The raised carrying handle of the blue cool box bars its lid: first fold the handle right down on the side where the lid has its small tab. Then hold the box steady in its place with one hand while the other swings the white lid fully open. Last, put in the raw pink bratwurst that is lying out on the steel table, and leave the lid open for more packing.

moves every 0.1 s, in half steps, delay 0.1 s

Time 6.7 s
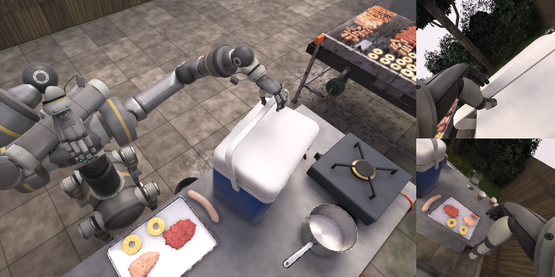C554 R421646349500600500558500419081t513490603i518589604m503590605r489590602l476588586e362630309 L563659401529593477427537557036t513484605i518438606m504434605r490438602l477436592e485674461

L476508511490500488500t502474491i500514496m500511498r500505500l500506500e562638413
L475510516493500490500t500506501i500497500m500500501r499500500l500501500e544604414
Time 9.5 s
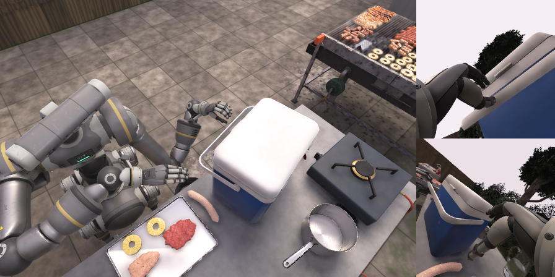C554 R480689346559578519578438509081t513490603i518589604m503590605r489590602l476588586e378682282 L527700421578517439486599510025t513478604i518441605m504440605r490440602l477438592e465764398

R547548518496472480500 L484446451e511488480
R545546520496472480500 L492456444e507488473
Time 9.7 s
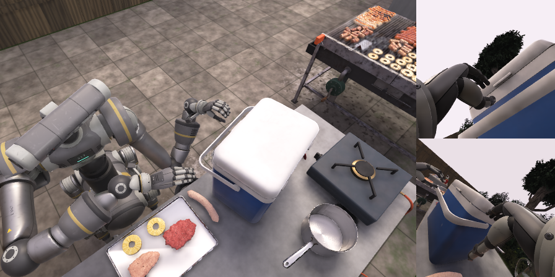C554 R486695348562574525572433518081t513490603i518589604m503590605r489590602l476588586e381688283 L524694416578517439486599510027t513480604i518441605m504440605r490440602l477438592e466763396

R537540518497474482500 L496466445e501490468
R527530513499482488500 L499476452e498492471
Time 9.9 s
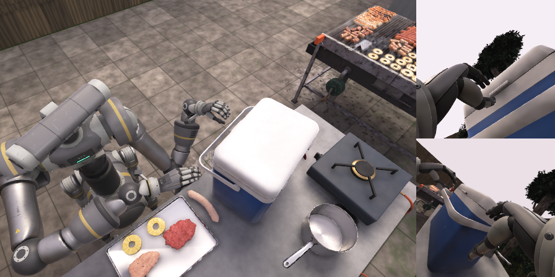C554 R491699350565570531565428526081t513490603i518589604m503590605r489590602l476588586e384693284 L524690410577517439486598510028t513481604i518441606m504440605r490440602l477438592e467762393

R515516508498490492500 L501486466
R506506505 L502494485
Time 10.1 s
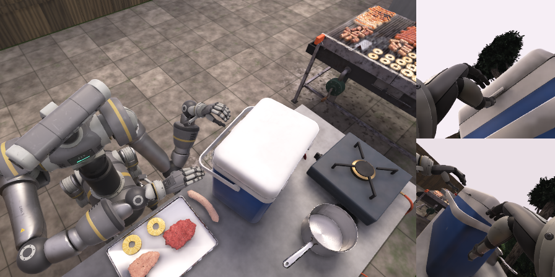C554 R493702352566567534560426530081t513490603i518589604m503590605r489590602l476588586e386695285 L524687405577517439486599510028t513481604i518441606m504440605r490440602l477438592e467761390

hold
R500500500
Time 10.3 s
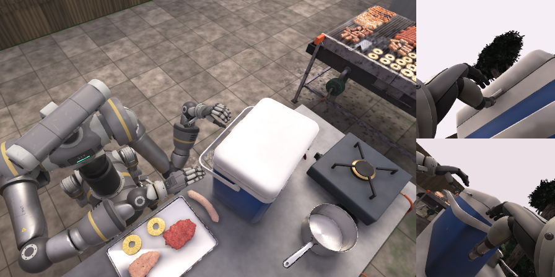C554 R493702352566567534559426531081t513490603i518589604m503590605r489590602l476588586e386695286 L524687404577517439486599510028t513481604i518441606m504440605r490440602l477438592e467761389

hold
R507504502 L504502499i500501500l500501500
R521512508 L510502493t500495499i500504499m500502499
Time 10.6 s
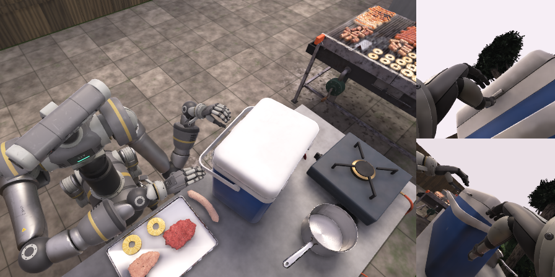C554 R494702352566567534559426531081t513490603i518589604m503590605r489590602l476588586e386695286 L524687404577517439486599510028t513481604i518441606m504440605r490440602l477438592e467761389

R533518513 L519502488t500500501i500501500m500501500
R542522515502498501500 L523502485t500498500i500501500m500501500
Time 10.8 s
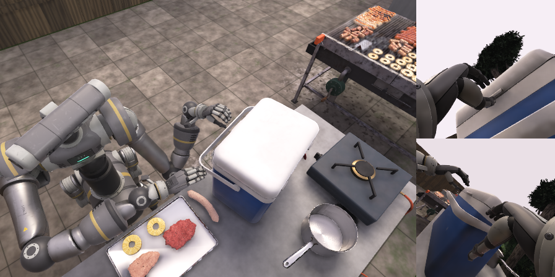C554 R495703353566567534559426531081t513490603i518589604m503590605r489590602l476588586e388696287 L525687403577517439486599510026t513480604i518442605m504440605r490440602l477439592e466761389

R538524516 L521502486t500502500i500498500
R527524513 L519502486t500501500
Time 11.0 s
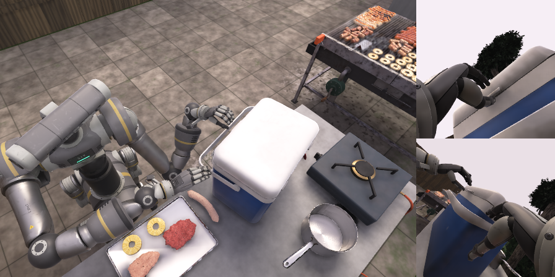C554 R500706354565567535560426531081t513490603i518589604m503590605r489590602l476588586e392697290 L527687402577517439486599510025t513479604i518442605m504441605r490440602l477439592e466760388

R515522510 L519500486t500497500i500504500m500503500r500504500l500503500
R508520506 L519500486502500499500i500504500m500505500r500505500l500505500e503492489
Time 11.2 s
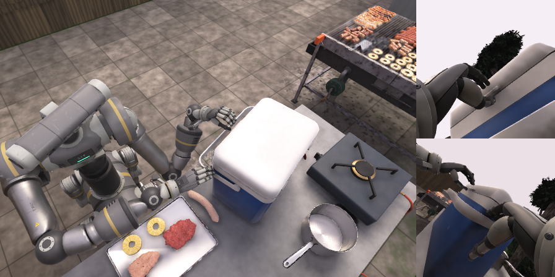C554 R503709356565567536559426531081t513490603i518589604m503590605r489590602l476588586e395698292 L529688400577517439486599510025t513480604i518442605m504441605r490440602l477439592e466760387

R504516505 L516502489t500496500i500504500r500505500
Lt500497500i500505500m500505500r500505500l500505500
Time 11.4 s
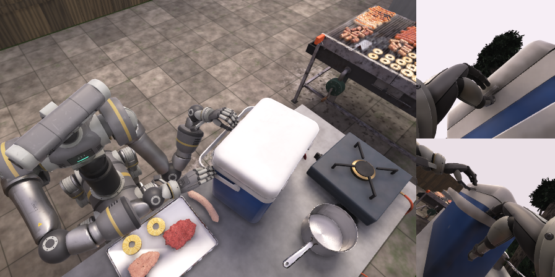C554 R504710357566567536559425531081t513490603i518589604m503590605r489592601l476588586e395701293 L531687399577517439487599511020t513477604i518445605m504444605r490443602l477442592e467759386

R506510505499500502500r500496502 Lt500497500m500505500r500505500l500505500
Rr500495502 Lt500497500i500505500m500505500r500505500l500505500
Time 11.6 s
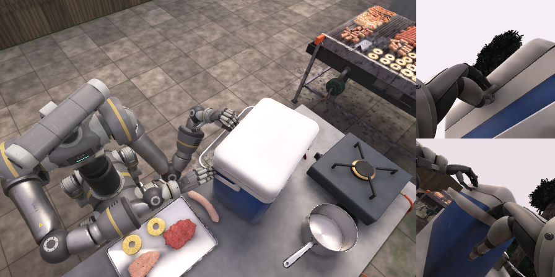C554 R504710357566566536558425531081t513490603i518589604m503591605r489594601l476588586e395702293 L532688398577517439487598511016t513476604i518447605m504446605r490446602l477444592e467759386

Rr500494502 Lt500497500i500505500m500505500r500505500l500506500
Rm500498501r501493502 Lt500496500i500505500m500505500r500505500l500505500
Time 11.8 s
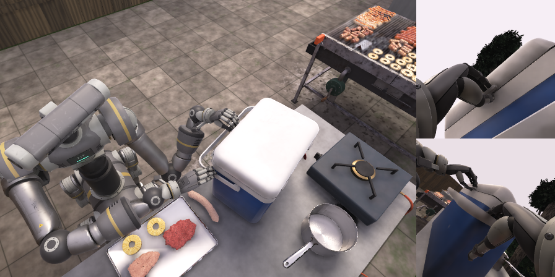C554 R504710357567566535558425531081t513490603i518589604m503591605r489594601l476588586e395702293 L532688398577517439487598511011t513474604i518450605m504450605r490449602l477448592e467759386

Lt500496500i500501500m499500500r500505500l500506500
Rr501493503 Lt500496500i500500499m500499499r500501500l500505500
